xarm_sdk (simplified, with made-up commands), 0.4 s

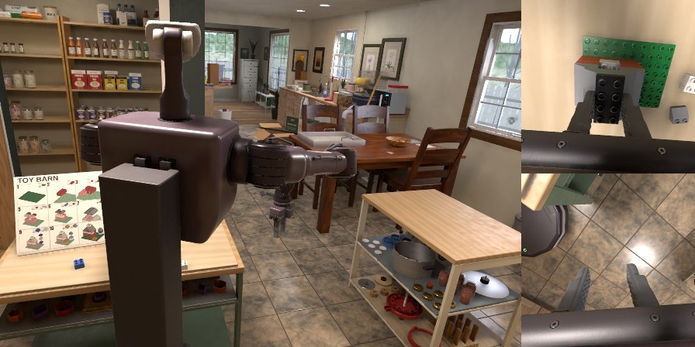R 509 -205 122, 0 0 -100, 96 -30 0, 44. L 582 245 126, 0 0 -100, 88 48 0, 31. Base. Camera -696 -381 789, 92 20 -33, 23 -97 5
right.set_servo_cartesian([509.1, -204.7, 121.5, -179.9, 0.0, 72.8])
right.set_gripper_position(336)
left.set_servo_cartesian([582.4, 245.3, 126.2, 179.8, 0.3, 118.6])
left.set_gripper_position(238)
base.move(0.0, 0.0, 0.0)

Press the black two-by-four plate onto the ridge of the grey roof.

right.set_servo_cartesian([509.2, -204.3, 122.3, -180.0, 0.0, 72.8])
left.set_servo_cartesian([582.4, 245.1, 124.9, 179.9, 0.1, 118.6])
left.set_gripper_position(338)
base.move(0.1, 0.0, 0.0)
